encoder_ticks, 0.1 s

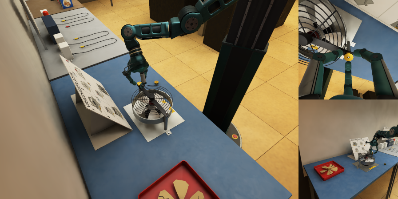R joints 56 47 41 37 -103 70, 414 -385 133, 0 0 -100, -53 -85 0, 33, tips 0 -25 153, 21 12 152, -22 12 153. Torso joints 841. Base. Camera 958 26 717, -58 -38 -72, -52 86 -4
2689,2585,2510,2471,871,2840,33,0,-25,153,21,12,152,-22,12,153,841,0,0,2048

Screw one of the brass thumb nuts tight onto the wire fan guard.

2689,2583,2513,2472,873,2844,33,0,-24,153,21,12,152,-20,12,153,841,0,0,2048
